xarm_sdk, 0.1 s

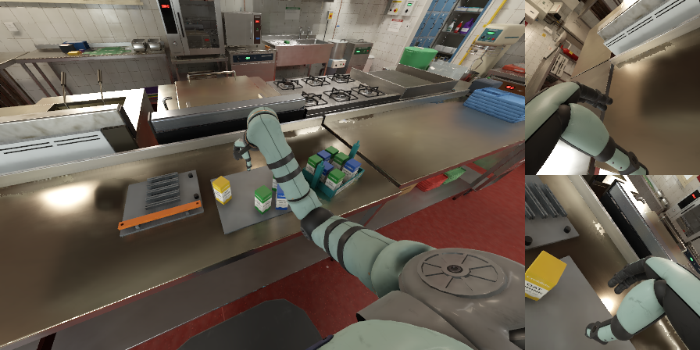R 545 -148 178, 0 -2 -100, 98 21 0, 53, tips 13 6 104, 18 72 105, 3 73 105. L 420 504 335, 0 0 -100, -77 -64 0, 81, tips 13 10 103, 18 -89 104, 3 -90 105. Base. Head -22 41. Camera 109 -30 568, 65 -28 -71, -37 -93 3
right.set_servo_cartesian([545.0, -148.4, 178.3, 180.0, 0.9, 101.9])
right.set_gripper_position(563)
right.move_thumb(12.6, 6.4, 104.4)
right.move_index(17.6, 72.3, 105.2)
right.move_middle(3.5, 72.6, 105.3)
left.set_servo_cartesian([419.6, 504.4, 334.8, -179.9, 0.0, -50.2])
left.set_gripper_position(850)
left.move_thumb(12.7, 10.3, 103.3)
left.move_index(17.8, -89.0, 104.3)
left.move_middle(3.4, -89.5, 105.2)
base.move(0.0, 0.0, 0.0)
head.move(-22.0, 41.0)

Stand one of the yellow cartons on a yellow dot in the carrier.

right.set_servo_cartesian([547.8, -106.2, 175.9, 180.0, 0.0, 110.9])
right.set_gripper_position(565)
right.move_thumb(12.8, 6.0, 104.4)
right.move_index(17.7, 72.0, 105.2)
right.move_middle(3.4, 72.4, 105.3)
left.set_servo_cartesian([419.6, 504.4, 334.9, -179.9, 0.1, -50.2])
base.move(0.0, 0.2, 0.0)
head.move(-21.8, 41.0)
